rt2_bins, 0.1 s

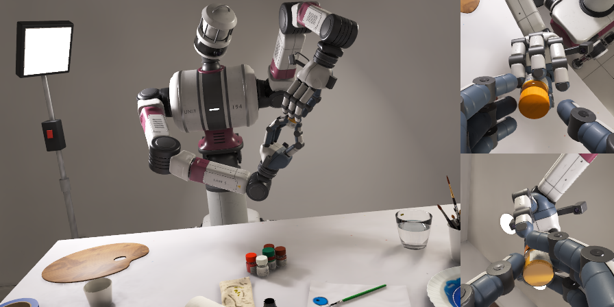R 567 229 336, 32 44 84, -41 -73 55, 21, tips 0 -20 144, 23 0 143, 0 19 147, -23 12 147. L 587 250 369, -27 -44 -86, -74 66 -11, 37, tips 0 28 145, 23 -27 146, 0 -27 147, -23 -26 146. Camera 1786 92 550, -97 -3 -22, -1 99 -10

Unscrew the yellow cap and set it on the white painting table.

0 128 128 128 128 128 128 242 128 128 128 128 128 128 128 128 128 128 128 128 129 127 128 119 116 103 180 128 128 128 128 128 128 128 128 128 128 128 128
